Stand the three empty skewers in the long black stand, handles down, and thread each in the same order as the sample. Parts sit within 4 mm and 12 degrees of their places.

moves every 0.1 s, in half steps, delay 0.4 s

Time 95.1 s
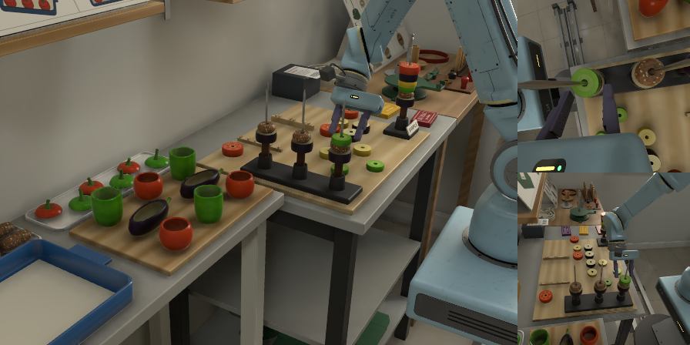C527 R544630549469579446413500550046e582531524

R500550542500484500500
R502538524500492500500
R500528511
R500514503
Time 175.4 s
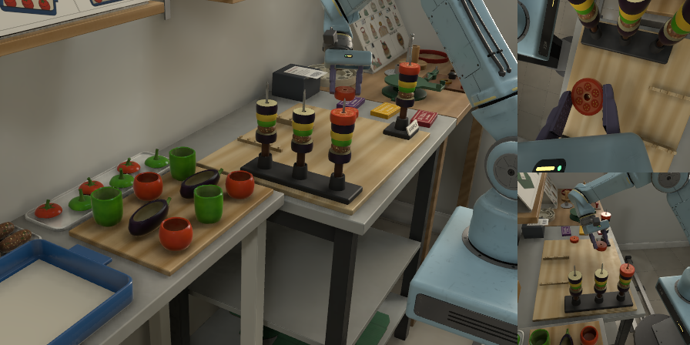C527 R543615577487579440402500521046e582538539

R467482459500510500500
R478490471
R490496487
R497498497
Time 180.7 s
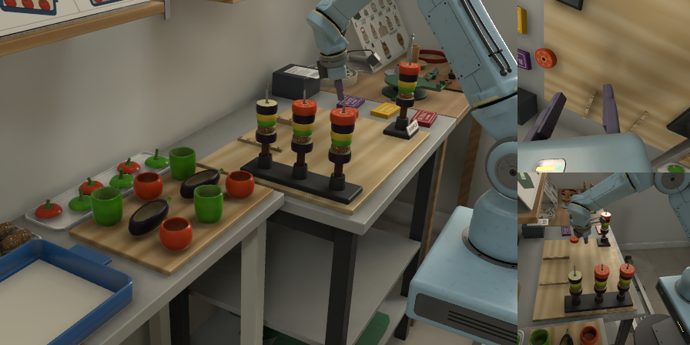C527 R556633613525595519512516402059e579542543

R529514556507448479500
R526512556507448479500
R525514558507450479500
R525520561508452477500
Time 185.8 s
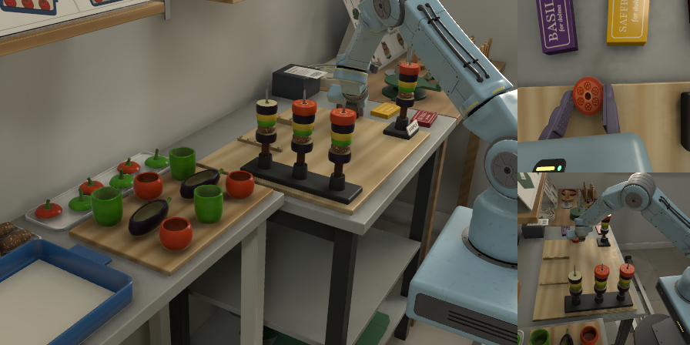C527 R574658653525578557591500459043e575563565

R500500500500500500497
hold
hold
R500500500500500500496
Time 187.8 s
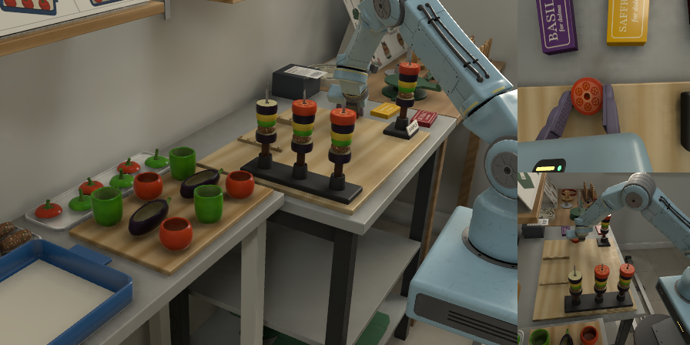C527 R574658653525578557591500459045e575563565

hold
R500500500500500500494
hold
hold
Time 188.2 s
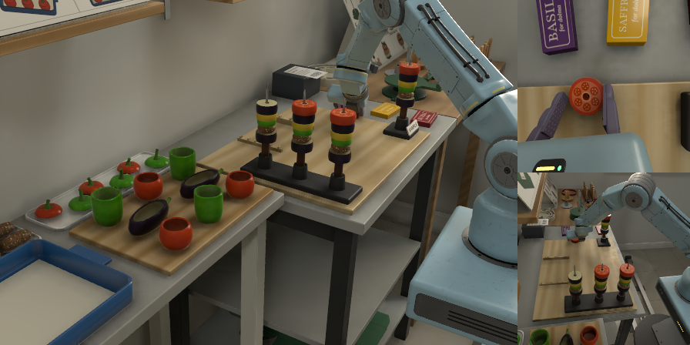C527 R574658653525578557591500459049e575563565

hold
R500500500500500500490
hold
R500500500500500500504
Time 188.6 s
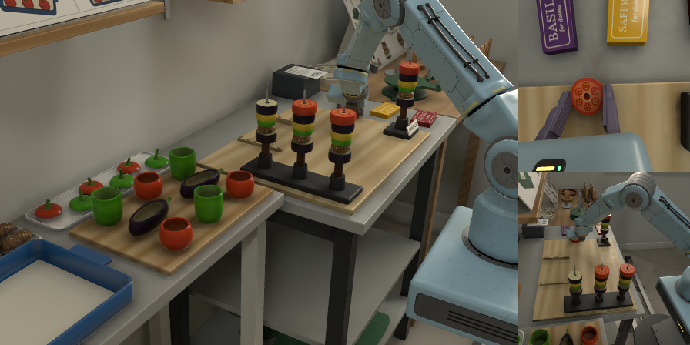C527 R574658653525578557591500459046e575563565

hold
hold
hold
hold
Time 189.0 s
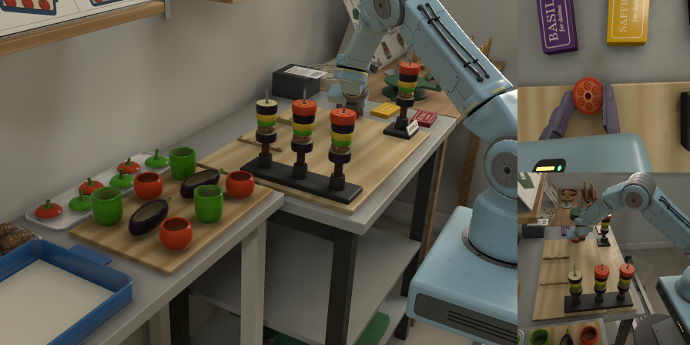C527 R574658653525578557591500459042e575563565

hold
R500500500500500500496
hold
hold
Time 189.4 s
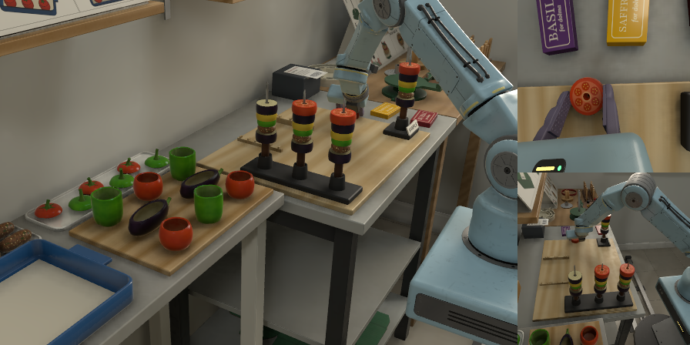C527 R574658653525578557591500459048e575563565

hold
hold
R500500500500500500496
R500500500500500500490
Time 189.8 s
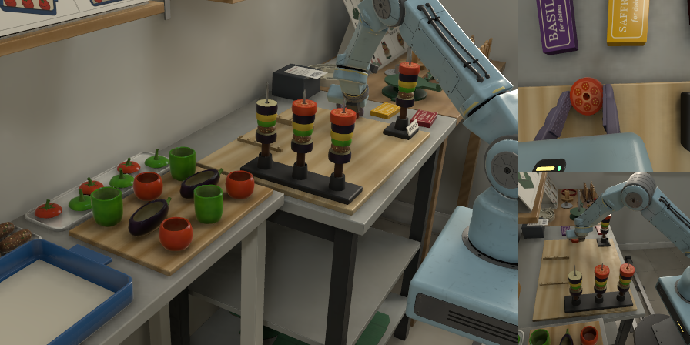C527 R574658653525578557591500459047e575563565

R500500500500500500510
hold
hold
R500500500500500500492
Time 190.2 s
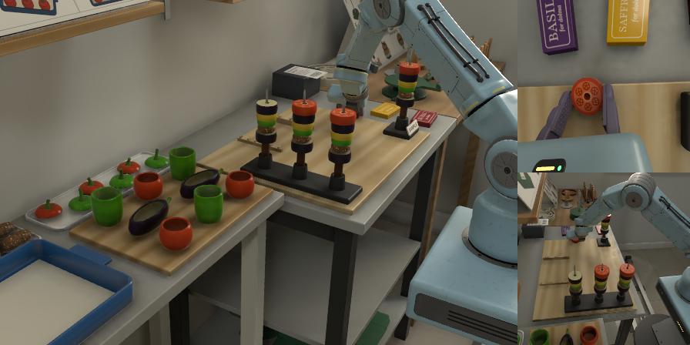C527 R574658653525578557591500459044e575563565

hold
hold
hold
R493478490500500500495
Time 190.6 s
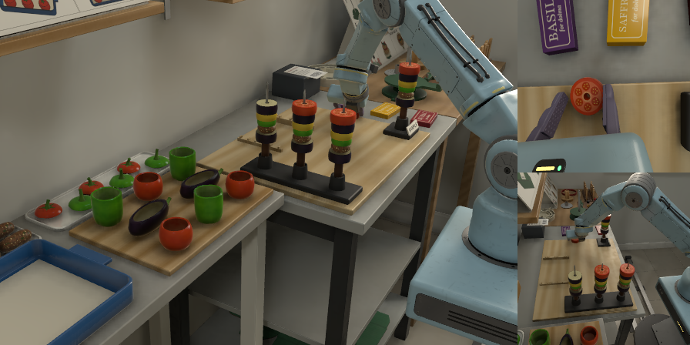C527 R574658653525578557591500459055e575563565

R483456478500496500500
R468446455499482501508
R457452438499468504500
R455464437500454506490
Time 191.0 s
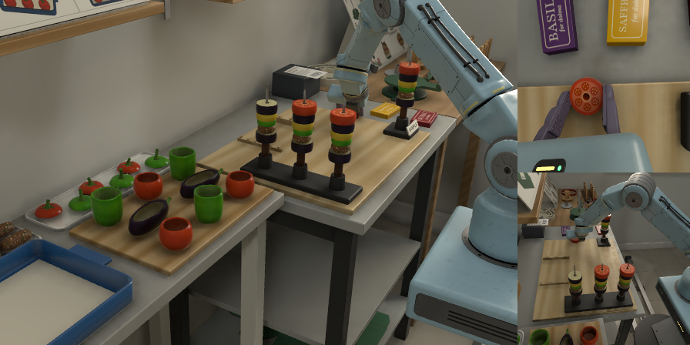C527 R574656652525579557591500459047e575561564

R458476445503446506500
R463486452503444506500
R460488452500444506510
R461488454501444504500
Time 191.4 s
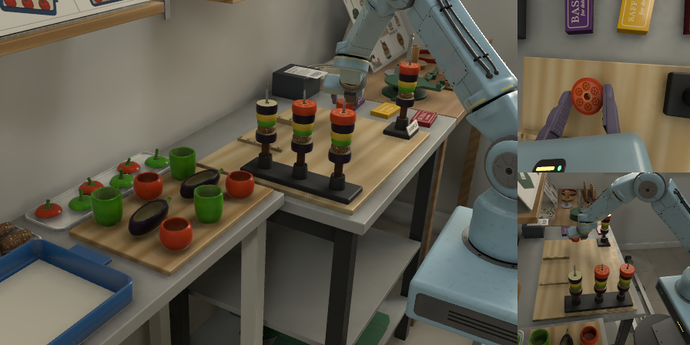C527 R566646641510579561598502480046e577549553

R461488454504444504500
R458484451504444504491
R463482455504446504500
R477488472503466503500
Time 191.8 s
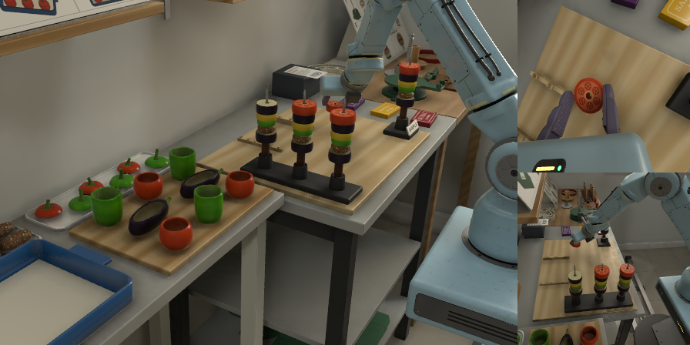C527 R557643630481577560597506523054e573545542

R491496492
R500500500
R500500500500500500512
R500502506499492496500
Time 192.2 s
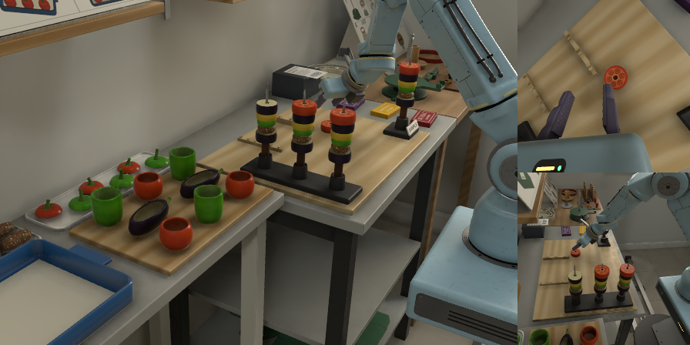C527 R550639621459575552583506556045e573542538

R502504513498482490500
R502504518497470486500
R497504517494460483500
R497504517493454482500
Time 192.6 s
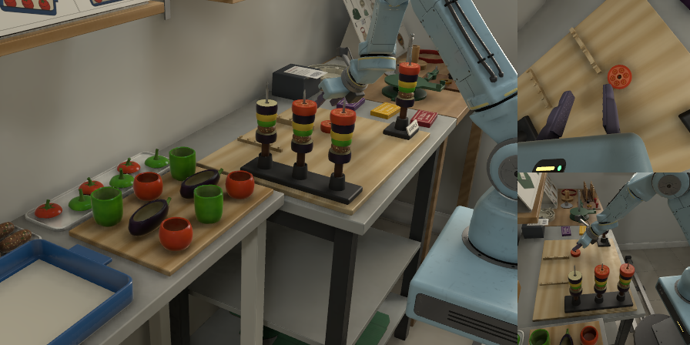C527 R549639621458575551582506557047e574542538

R496506516494450480500
R496504516494450483500
R495506514494450486500
R493506513494448489500
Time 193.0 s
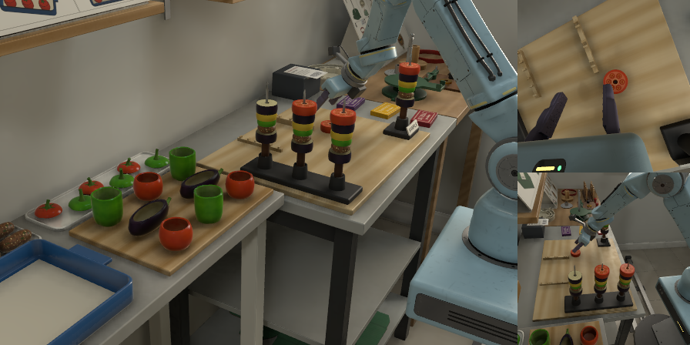C527 R549640625456582536562499579057e576545545

R493506510494448492500
R494506509494448494500
R494506509493446496500
R494508509493448499500
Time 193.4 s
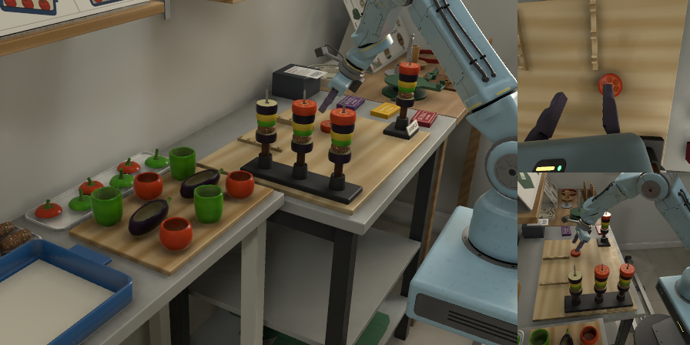C527 R548642628456588515527497596057e576551553

R493508507493448501500
R493506504493446504500
R493506504493448507500
R496506504493448510500
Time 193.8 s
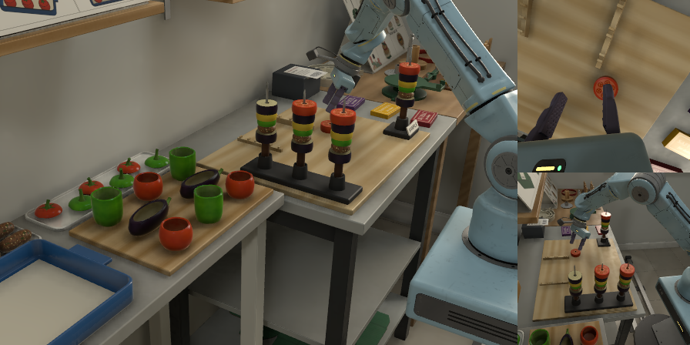C527 R547643630457590493487501599057e578558562

R496506501493448510500
R497506500493450513500
R497506500492452514500
R499506501492458514500
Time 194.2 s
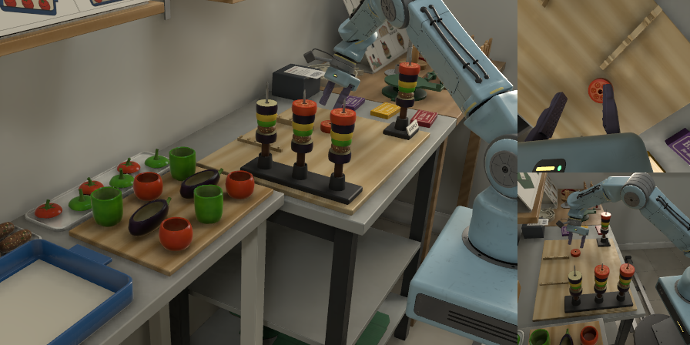C527 R545644631460588472449505586057e581567572

R500506503492464514500
R503510506494476511500
R506516508497488506500
R503514506
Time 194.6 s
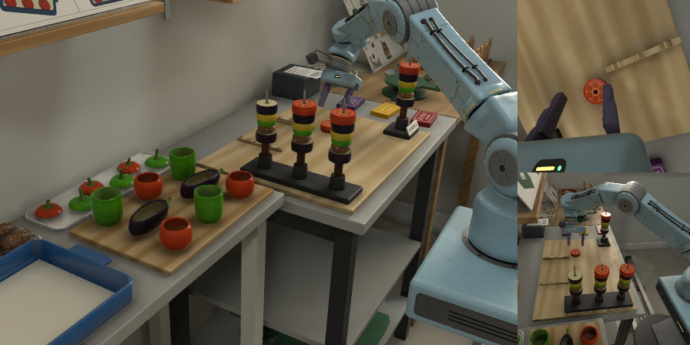C527 R545646631466582454422503563057e584577580

hold
hold
R500498500500500500500
hold
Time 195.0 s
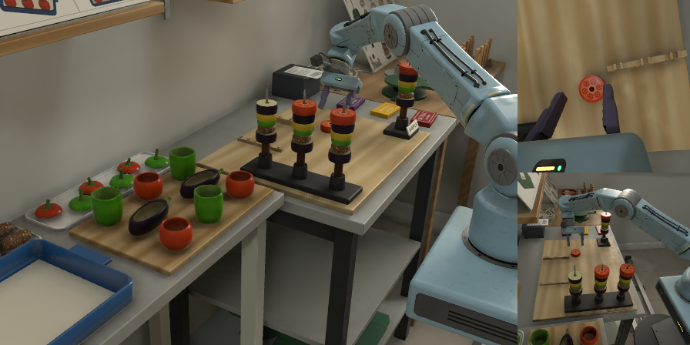C527 R546648632468579448415500552057e586584584

hold
R496524496
R491544492
R491546492
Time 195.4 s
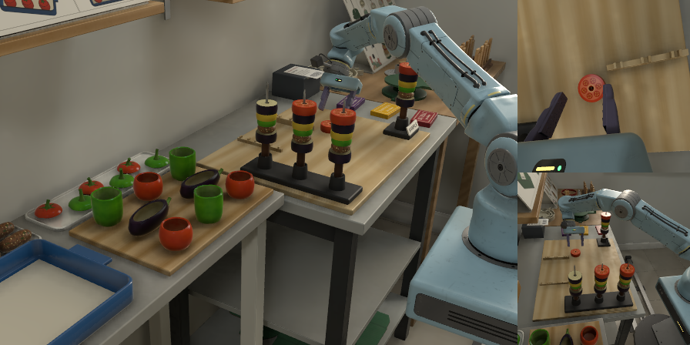C527 R546648632468579448415500552057e586585584

R496534493
R499522496
hold
R499502499
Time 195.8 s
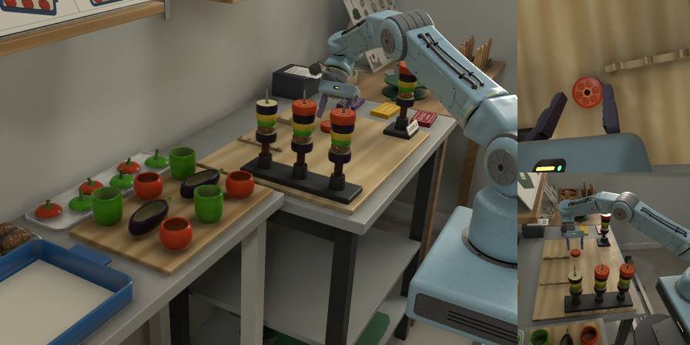C527 R544655631468579448415500553057e584587584

R499500499500500500488
R500500500
hold
hold
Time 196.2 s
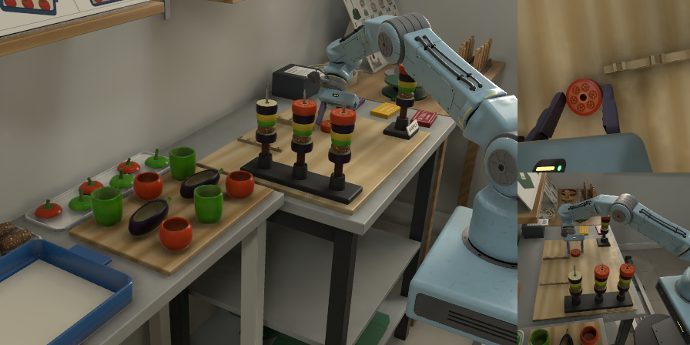C527 R544658630468579448415500553057e584588584

R500500500500500500492
hold
hold
R500500500500500500490
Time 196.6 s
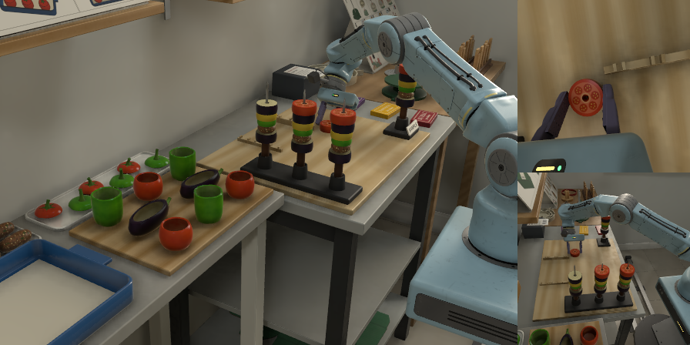C527 R544658630468579448415500553049e584588584

hold
R500500500500500500505
hold
hold
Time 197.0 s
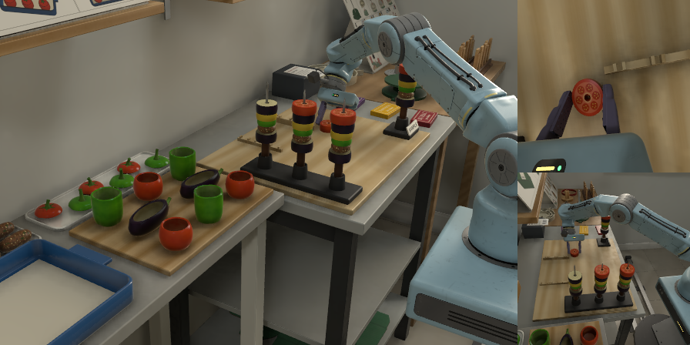C527 R544658630468579448415500552044e584588584

R500500500500500500497
hold
hold
R500500500500500500497
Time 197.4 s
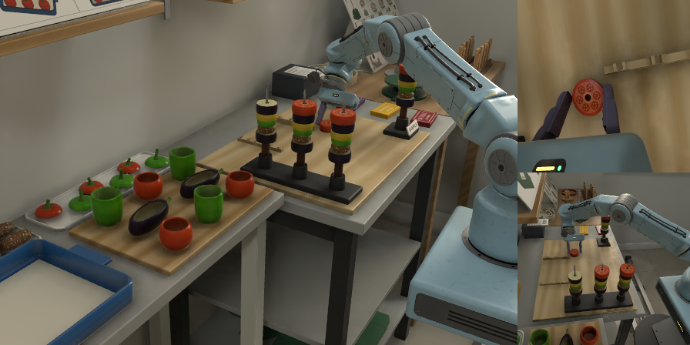C527 R544658630468579448415500552049e584588584

hold
hold
hold
hold
hold
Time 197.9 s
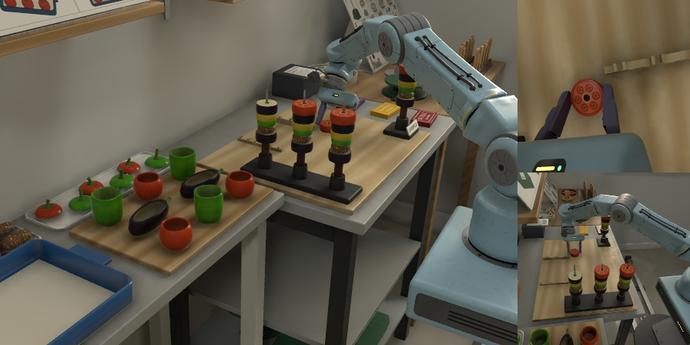C527 R544658630468579448415500552046e584588584

hold
R496474496
R491446489
R481424471
R473418454
R463418438
R458422428
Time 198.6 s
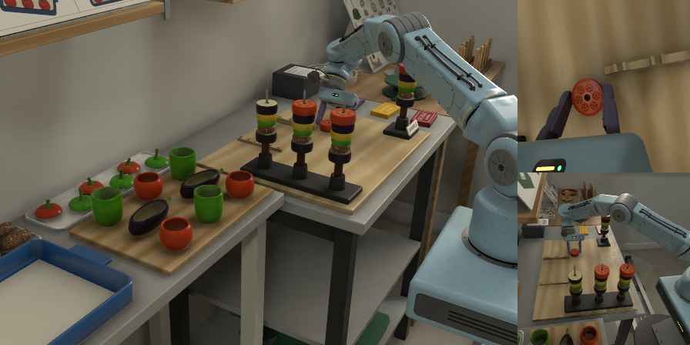C527 R544654630468579448415500553046e584584583

R454430424500504500500
R452434420500508500500
R451436419500510500500
R451440419500512500500
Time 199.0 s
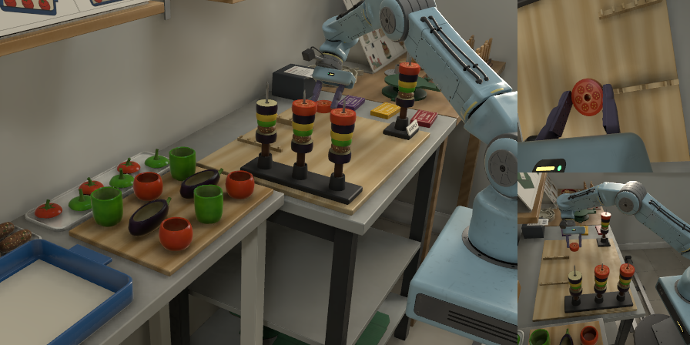C527 R537637619468579448415500553046e580567572

R451442419500512500500
R450440417500512500500
R448442419500512500500
R450444423497512500500
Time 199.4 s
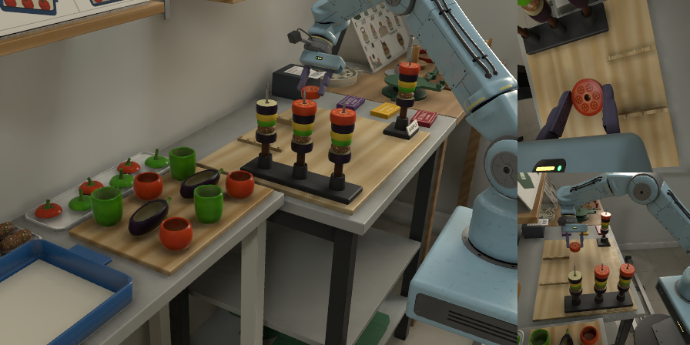C527 R527623601464579450419500558046e578551556

R455450431499510501500
R463458444500508500500
R471470461
R481482476
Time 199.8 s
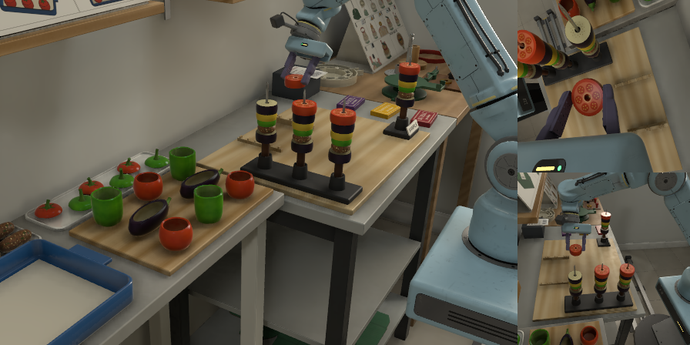C527 R515610583460579454425500566046e578541541

R490490490
hold
hold
hold
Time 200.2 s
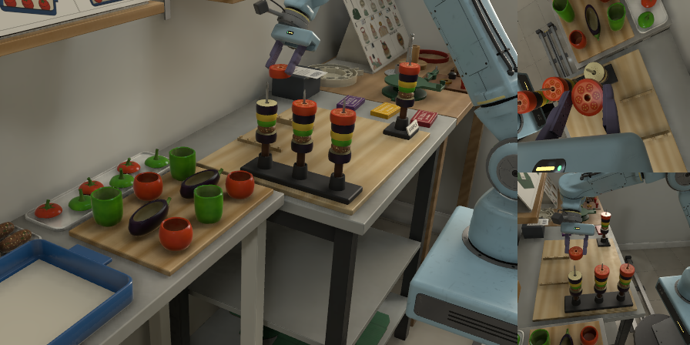C527 R508602572458579455428500569046e579537534

R501500499
hold
hold
hold
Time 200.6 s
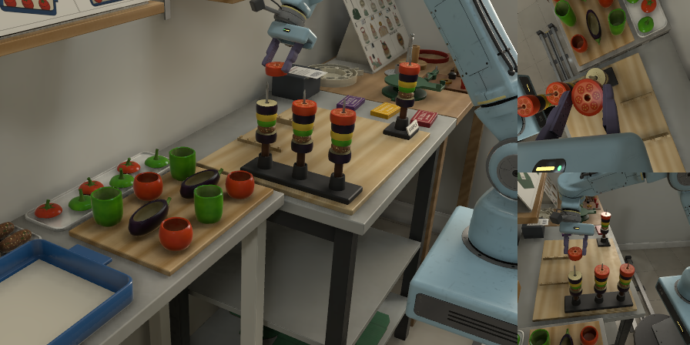C527 R507601571457579455428500569046e579537534

R486500486
R474500472
R476502471
R486508480
R491518492
R497530497
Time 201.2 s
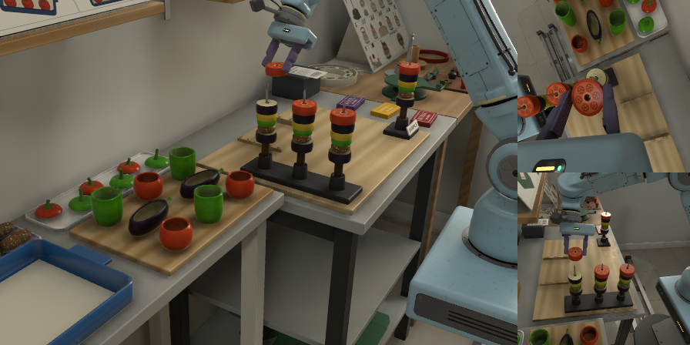C527 R505601569457579455428500569046e578537533

R500544500
R500552500
R499548501
R500536500
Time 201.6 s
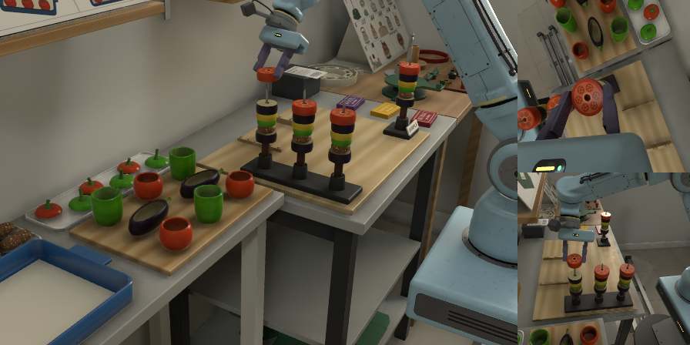C527 R502603566457579455428500569046e577537532

R500518500
R499508501500500500510
hold
hold
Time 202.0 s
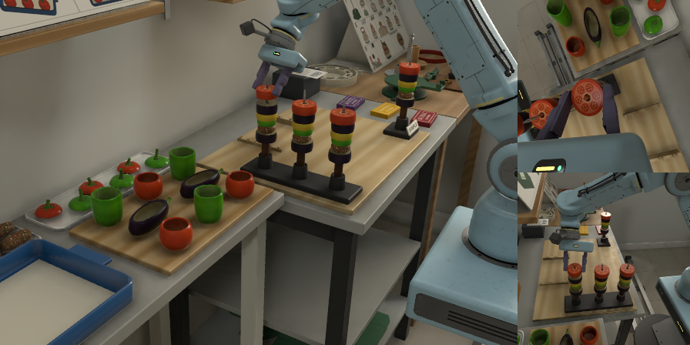C527 R502614566457579455428500569046e574540534

hold
hold
hold
hold
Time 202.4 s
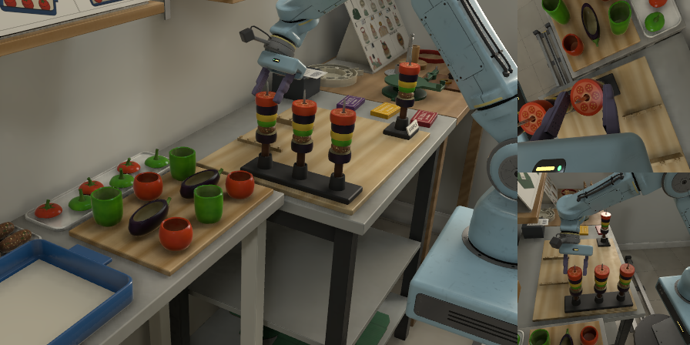C527 R502616566457579455428500569056e573540534

R514496520
R533492541500500500516
R549484562
R553474569
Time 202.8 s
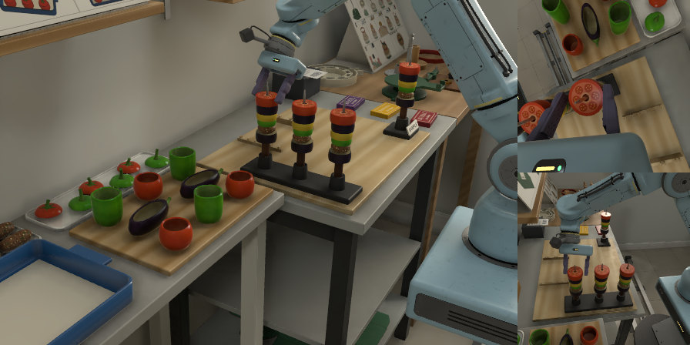C527 R502616566457579455428500569056e573540534

R550468566
R542468555
R532474539
R522480527
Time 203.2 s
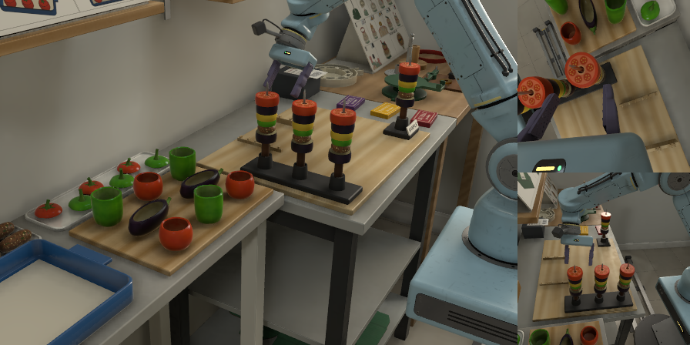C527 R511613578457579455428500569072e577540539

R510488513
hold
hold
R500500500
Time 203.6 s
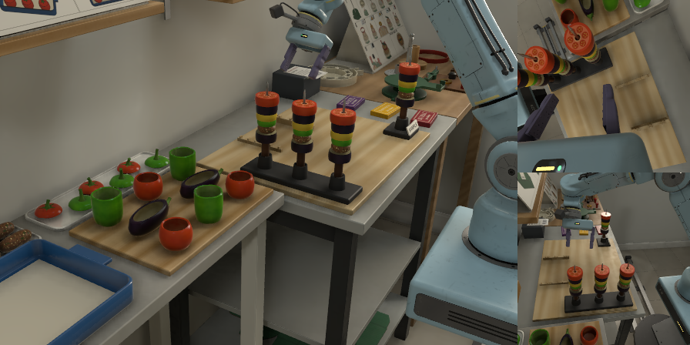C527 R519607587458579455428500569072e581541544

hold
hold
hold
hold
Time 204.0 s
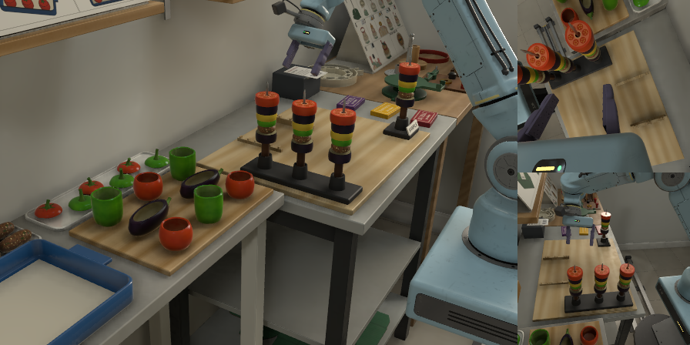C527 R519606588457579455428500569072e581541544

hold
hold
hold
hold
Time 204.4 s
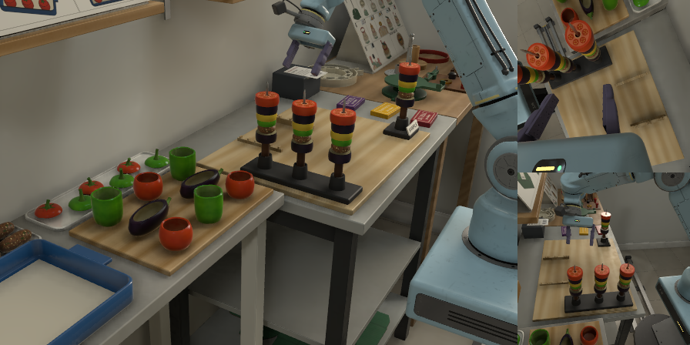C527 R519606588457579455428500569072e581541544

done
